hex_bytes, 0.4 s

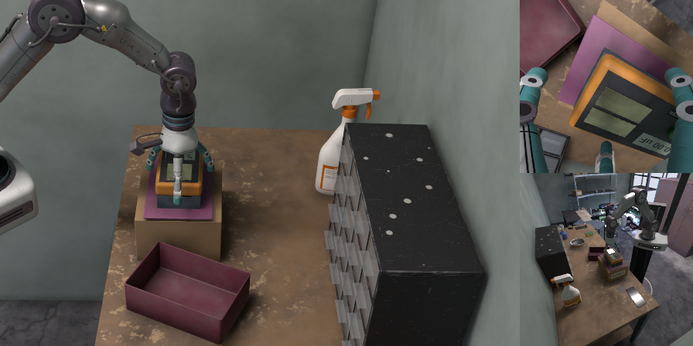R -105 878 1128, 0 100 0, -3 0 100, 119, tips 0 -69 123, 60 34 123, -60 34 123. Camera 1056, 4 61 80, 100 -6 0

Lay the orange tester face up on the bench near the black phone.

8037F98088008008001108008457FF7AE7CB7FF8547C67FF
